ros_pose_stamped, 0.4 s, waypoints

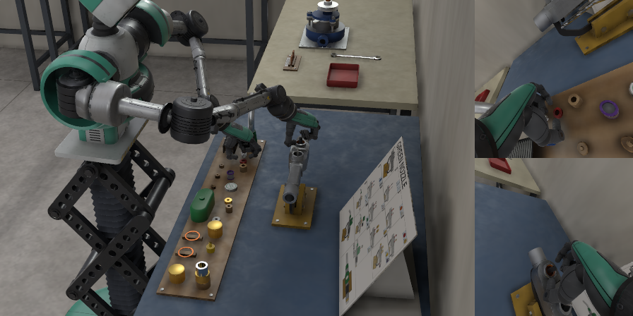R 530 125 958, 2 3 -100, 78 62 4, 23, tips 16 20 106, 17 72 108, 7 43 73, -10 42 63, -22 40 57. L 329 231 817, 2 1 -100, -97 -26 -2, 19, tips 17 -23 107, 17 -71 108, 6 -44 74, -10 -41 66, -22 -39 60. Base. Camera 731 -1568 1969, -19 83 -53, 98 21 -3
right_pose: {position: {x: 0.5304, y: 0.1249, z: 0.9578}, orientation: {x: 0.434, y: 0.901, z: 0.019, w: 0.003}}
right_gripper: {position: 0.0225}
right_thumb: {thumb_x: 0.0163, thumb_y: 0.0202, thumb_z: 0.1064}
right_index: {index_x: 0.0166, index_y: 0.0721, index_z: 0.1078}
right_middle: {middle_x: 0.0066, middle_y: 0.0434, middle_z: 0.0734}
right_ring: {ring_x: -0.0098, ring_y: 0.0417, ring_z: 0.0631}
right_little: {little_x: -0.0220, little_y: 0.0403, little_z: 0.0572}
left_pose: {position: {x: 0.3285, y: 0.2306, z: 0.8168}, orientation: {x: -0.793, y: 0.609, z: -0.005, w: 0.011}}
left_gripper: {position: 0.0191}
left_thumb: {thumb_x: 0.0171, thumb_y: -0.0230, thumb_z: 0.1065}
left_index: {index_x: 0.0168, index_y: -0.0707, index_z: 0.1077}
left_middle: {middle_x: 0.0062, middle_y: -0.0435, middle_z: 0.0743}
left_ring: {ring_x: -0.0103, ring_y: -0.0405, ring_z: 0.0659}
left_little: {little_x: -0.0216, little_y: -0.0392, little_z: 0.0597}
base: {forward: 0.0000, left: 0.0000, turn_left: 0.000}

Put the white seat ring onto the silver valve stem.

right_pose: {position: {x: 0.5084, y: 0.0959, z: 0.9879}, orientation: {x: 0.416, y: 0.908, z: 0.030, w: -0.028}}
right_gripper: {position: 0.0193}
right_thumb: {thumb_x: 0.0164, thumb_y: 0.0229, thumb_z: 0.1062}
right_index: {index_x: 0.0166, index_y: 0.0708, index_z: 0.1074}
right_middle: {middle_x: 0.0066, middle_y: 0.0434, middle_z: 0.0738}
right_ring: {ring_x: -0.0098, ring_y: 0.0407, ring_z: 0.0647}
right_little: {little_x: -0.0210, little_y: 0.0403, little_z: 0.0584}
left_pose: {position: {x: 0.3284, y: 0.2305, z: 0.8169}, orientation: {x: -0.793, y: 0.609, z: -0.005, w: 0.011}}
left_thumb: {thumb_x: 0.0166, thumb_y: -0.0233, thumb_z: 0.1074}
left_middle: {middle_x: 0.0060, middle_y: -0.0439, middle_z: 0.0743}
left_ring: {ring_x: -0.0104, ring_y: -0.0405, ring_z: 0.0659}
left_little: {little_x: -0.0209, little_y: -0.0393, little_z: 0.0592}
